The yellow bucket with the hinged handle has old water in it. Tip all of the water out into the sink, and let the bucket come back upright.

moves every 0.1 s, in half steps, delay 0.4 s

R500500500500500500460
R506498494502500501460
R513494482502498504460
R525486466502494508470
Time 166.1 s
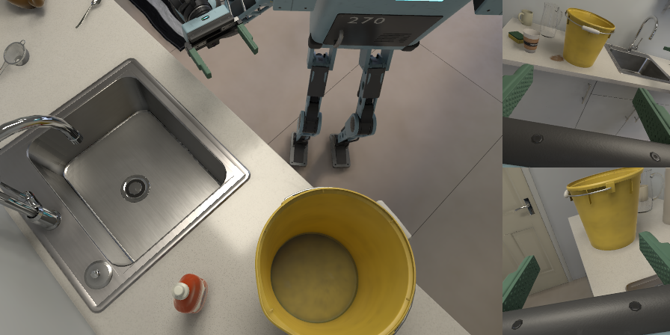C569 R488669378554507416416501446110e477728465 L691648362416513448447491584110e723700436

R538482453504492512500
R548478440507492516500
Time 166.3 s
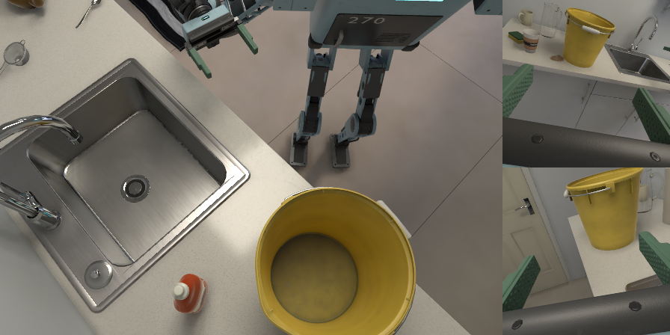C569 R489669377554508416416501446095e476728465 L691648362416513448447491584110e723700436

R555474431508490519500
R558472425508488521500
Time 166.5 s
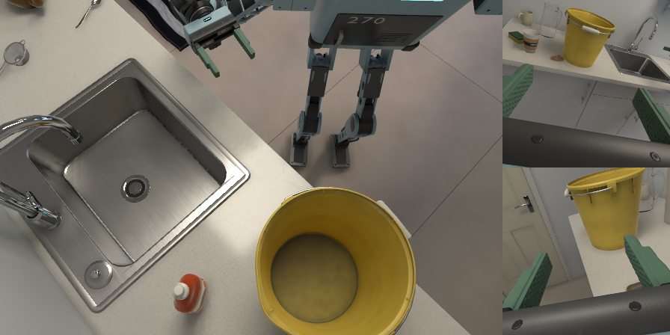C569 R491668374555510417417499444066e472725463 L691648362416513448447491584110e723700436

R558474425510488522500
R553478434509490520500
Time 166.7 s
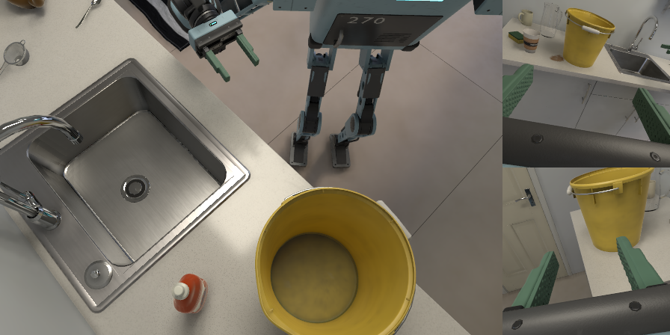C569 R496665367557516419419495442065e463719458 L691648362416513448447491584110e723700436

R541482450505492515500
R532486461504494512500e471392471
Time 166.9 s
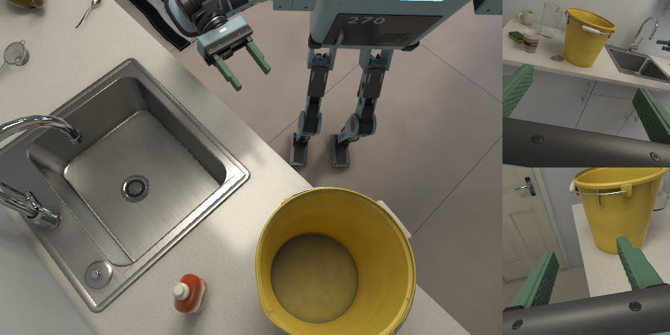C569 R503662359559523423422491438065e453707451 L691648362416513448447491584110e723700436

R531488463504494512500
R529488464504492512500
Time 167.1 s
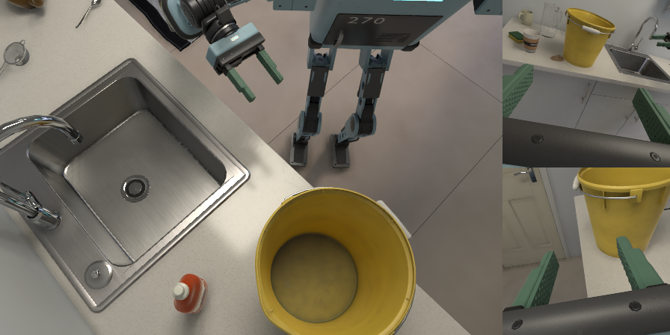C569 R509660352560531426426487434065e445691444 L691648362416514448447491584110e723700436

R526488464504494512500e505328496
R525490466504494512500
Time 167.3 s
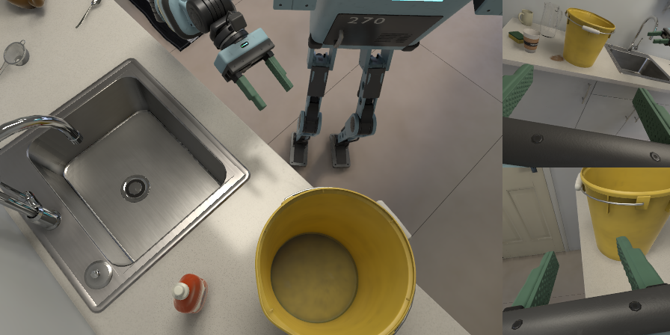C569 R512659347560536428428485433065e441679441 L691648362416513448447491584110e723700436

R527492467506494513500
R526490464506494513500
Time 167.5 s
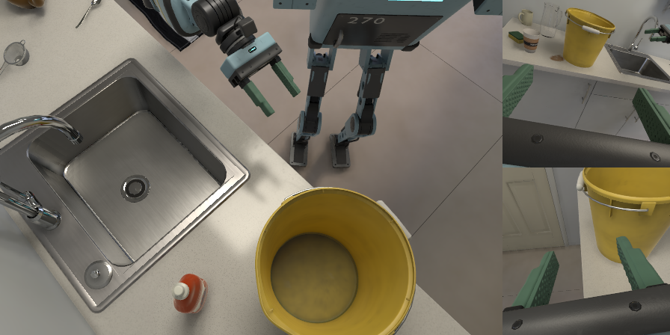C569 R515658343560540431431483430065e440662440 L691648362416514448447491584110e723700436

R535488453508490519500
R546488442511486525500
